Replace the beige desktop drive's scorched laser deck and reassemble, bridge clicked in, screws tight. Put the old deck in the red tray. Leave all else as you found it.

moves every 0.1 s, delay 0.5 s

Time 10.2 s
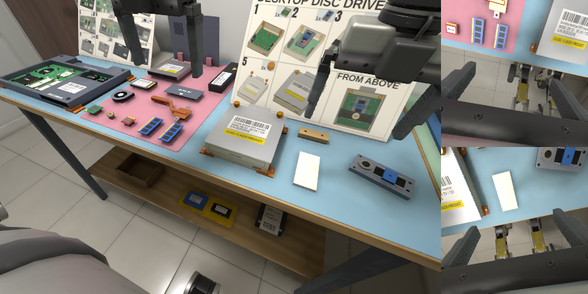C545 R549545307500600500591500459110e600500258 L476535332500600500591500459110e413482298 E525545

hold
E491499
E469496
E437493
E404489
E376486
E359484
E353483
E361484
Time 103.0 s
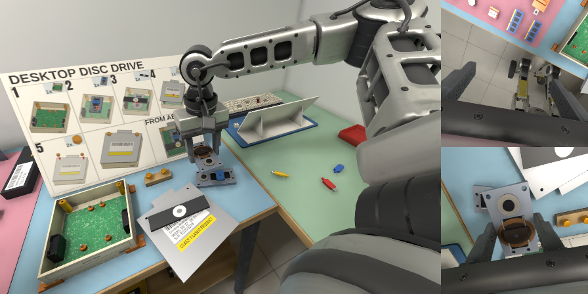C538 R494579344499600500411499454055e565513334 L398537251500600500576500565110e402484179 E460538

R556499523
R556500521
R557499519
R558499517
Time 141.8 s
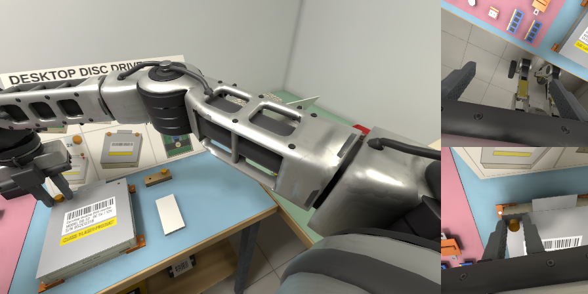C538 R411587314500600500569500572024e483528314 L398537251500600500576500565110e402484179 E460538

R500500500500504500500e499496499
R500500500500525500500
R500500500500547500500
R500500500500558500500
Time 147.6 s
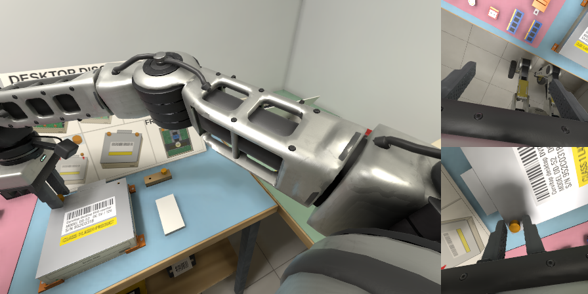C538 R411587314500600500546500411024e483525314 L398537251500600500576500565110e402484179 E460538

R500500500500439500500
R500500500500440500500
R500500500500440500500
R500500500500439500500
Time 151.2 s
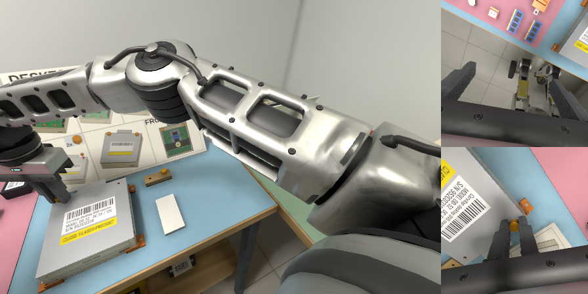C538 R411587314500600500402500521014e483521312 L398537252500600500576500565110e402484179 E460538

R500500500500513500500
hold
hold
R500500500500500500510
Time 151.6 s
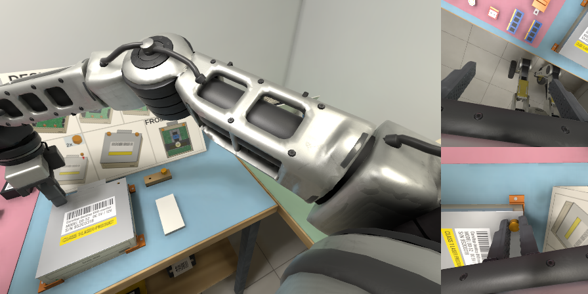C538 R411587314500600500454500589014e482519311 L398537252500600500576500565110e402484179 E460538

hold
hold
hold
R500500500500496500500
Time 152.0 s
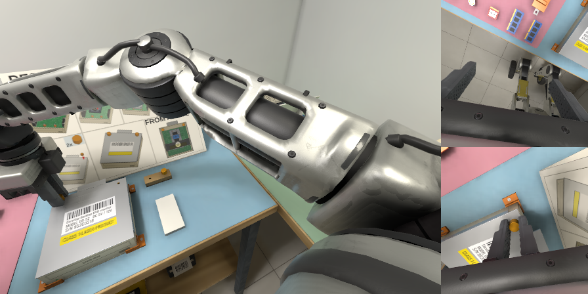C538 R411587314500600500474500597014e482519311 L398537251500600500576500565110e402484179 E460538

R500500500500475500500
R500500500500453500500
R500500500500442500500
R500500500500440500500e501502501
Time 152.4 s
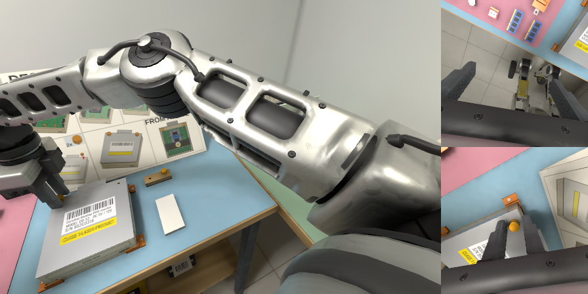C538 R411587314500600500474500597024e482519311 L398537252500600500576500565110e402484179 E460538

R500500500500439500500
R500500500500439500500
R500500500500439500500
R500500500500439500500
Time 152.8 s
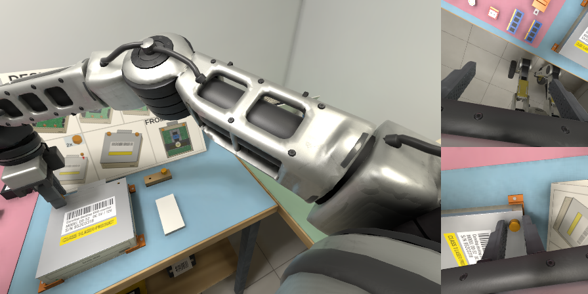C538 R411587314500600500426500567024e483520312 L398537251500600500576500565110e402484179 E460538

R500500500500440501500
R500500500500440501500
R500501500500439500500
R500501500501439500500
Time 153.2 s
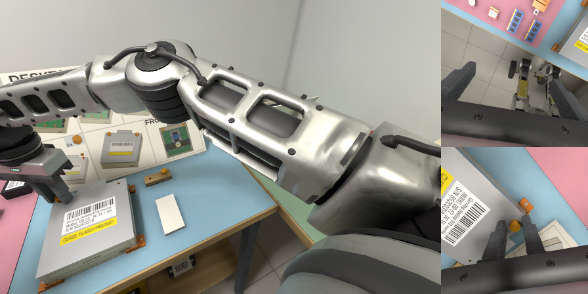C538 R411587314500600500401500485024e483522312 L398537251500600500576500565110e402484179 E460538

R500500500500439501500
R500499500500439500500
R500500500500439500500
R500500499500440500500
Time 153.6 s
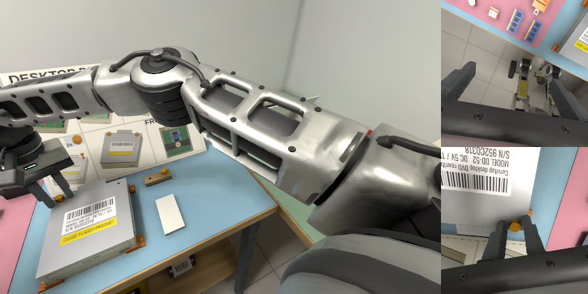C538 R411587314500600500450500414024e483524313 L398537251500600500576500565110e402484179 E460538

R500500501500440500500
R500500500500439500500
R500501500500439500500
R500500500500439500500
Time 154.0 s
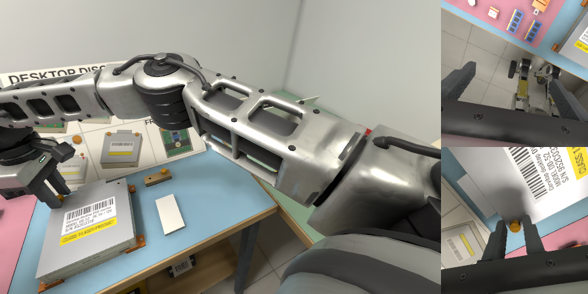C538 R411587314500600500536500407024e483526314 L398537251500600500576500565110e402484179 E460538

R500500500500439500500
R500500500500439500500
R500500500500440500500
R500500501500440500500
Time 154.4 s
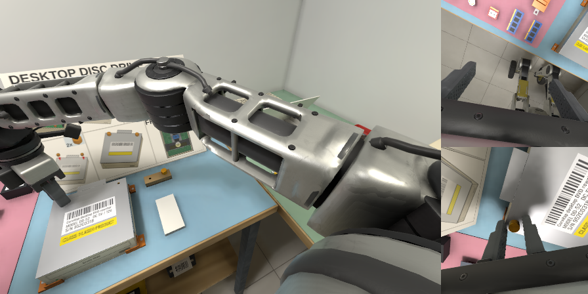C538 R411587314500600500595500469024e483527314 L398537251500600500576500565110e402484179 E460538

R500500500500439500500e501498500
R500500500500443500484
R500500500500464500500
R500500500500487500500
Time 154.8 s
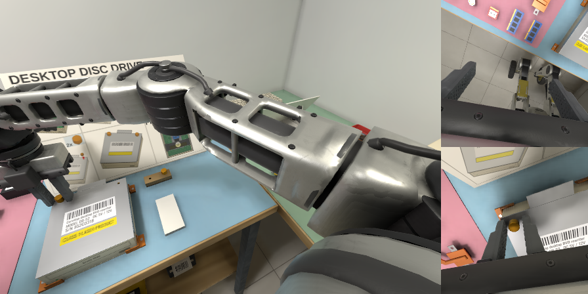C538 R411587314500600500584500555024e483528314 L398537251500600500576500565110e402484179 E460538

R500500500500498500500
R500500500500504500500
R500500500500525500500
R500500500500547500500
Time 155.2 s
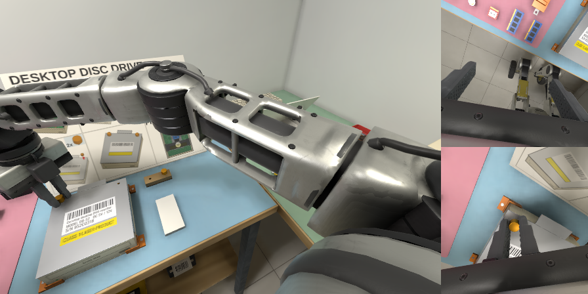C538 R411587314500600500524500597014e483528314 L398537252500600500576500565110e402484179 E460538

R500500500500558500500
R500500501500560500500
R500500501500561500500
R500500501500561500500
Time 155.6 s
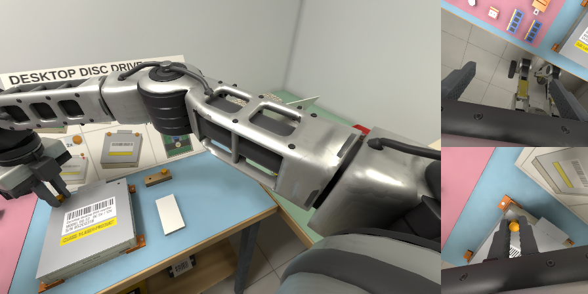C538 R411587314500600500536500593014e483528314 L398537251500600500576500565110e402484179 E460538

R500500501500561500500
R501500501500561500500
R501500501500561500500
R501500501500561500500
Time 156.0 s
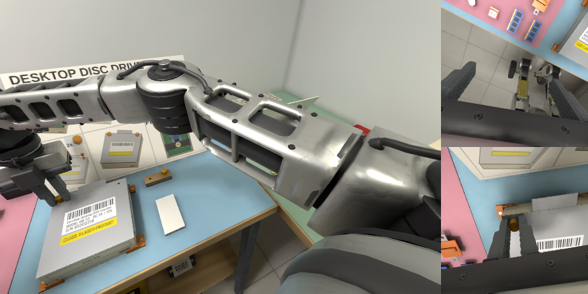C538 R411587314500600500594500533014e483527314 L398537252500600500576500565110e402484179 E460538

R501500500500561500500
R501500500500561500500e500494499
R501500500500561500500
R501500500500560500500
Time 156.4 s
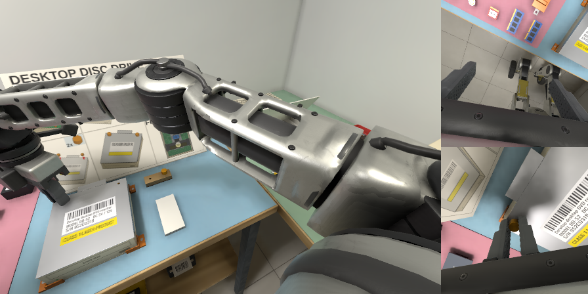C538 R411588314500600500585500447014e483527314 L398537252500600500576500565110e402484179 E460538

R501500500500560500500
R501500500500561500500
R501500500499561500500
R501500500499557500500
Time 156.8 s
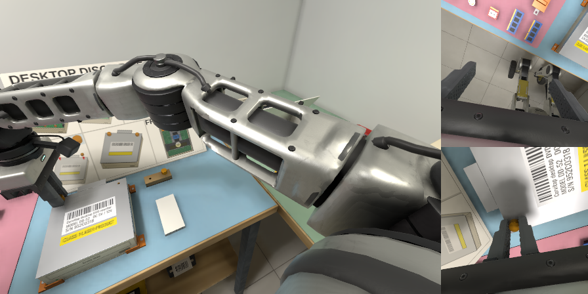C538 R411587314500600500511500401014e483525313 L398537251500600500576500565110e402484179 E460538

R501500500500536500500
R501500500500513499500
hold
R501500500500500500500
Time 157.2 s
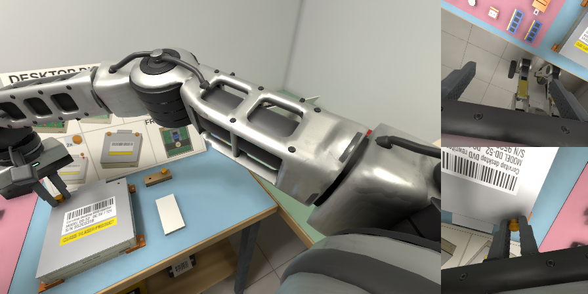C538 R411587314500600500430500429014e483523313 L398537252500600500576500565110e402484179 E460538

hold
hold
R501500500500500500510
hold
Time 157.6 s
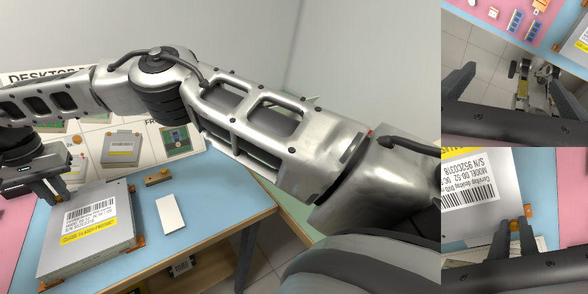C538 R411587314500600500411500454014e483523313 L398537251500600500576500565110e402484179 E460538

hold
hold
R500500499500496500500
R500500499500477500500
R500500500500457500500
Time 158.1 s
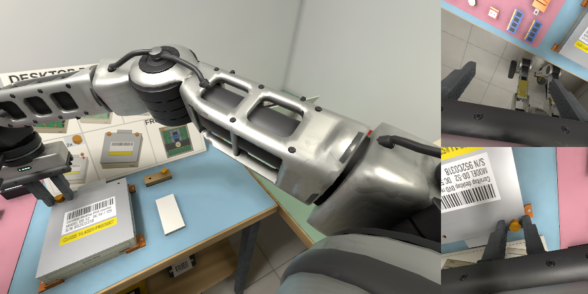C538 R411587314500600500411500455024e483523313 L398537251500600500576500565110e402484179 E460538

R500500500500447500500
R500500500500445500500
R500500500500445500500
R500500500500445500500
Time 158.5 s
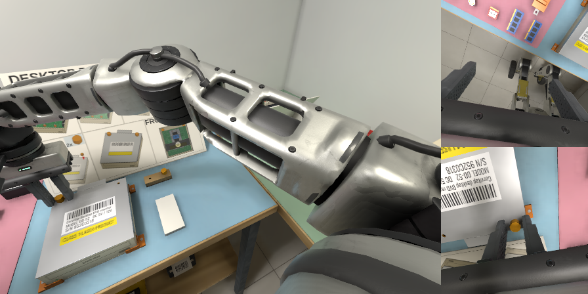C538 R411587314500600500418500443024e483523313 L398537251500600500576500565110e402484179 E460538

R500500500500445500500
R500500500500445500500
R500500500500445500500
R500500500500445500500
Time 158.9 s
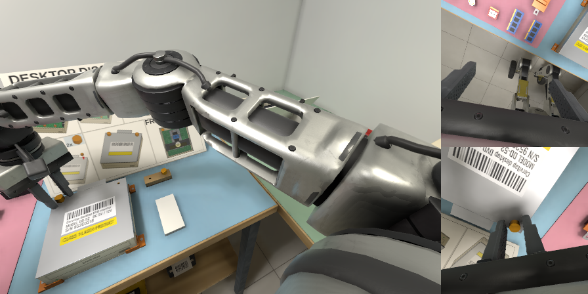C538 R411587314500600500483500401024e483525314 L398537251500600500576500565110e402484179 E460538

R500501500500445500500e501500500
R500500500500445500500
R500500500500445500500
R500500500500445500500
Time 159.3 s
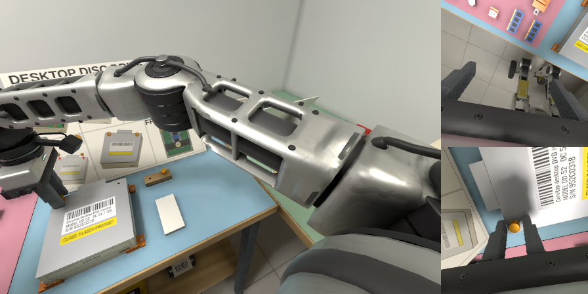C538 R411587314500600500560500420024e483526314 L398537251500600500576500565110e402484179 E460538

R500500500500445500500
R500500500500445500500
R500500500500445500500
R500500500500445500500
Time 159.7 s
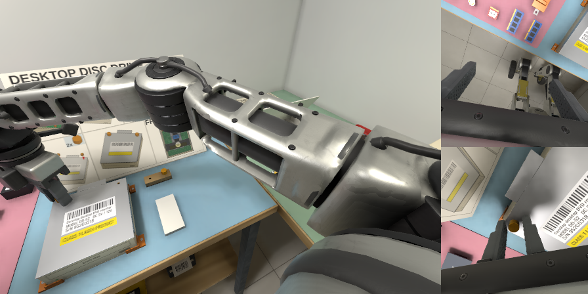C538 R411587314500600500599500488024e483527314 L398537252500600500576500565110e402484179 E460538

R500500500500445500500
R500500501500449500484
R500500500500468500500
R500500500500488500500
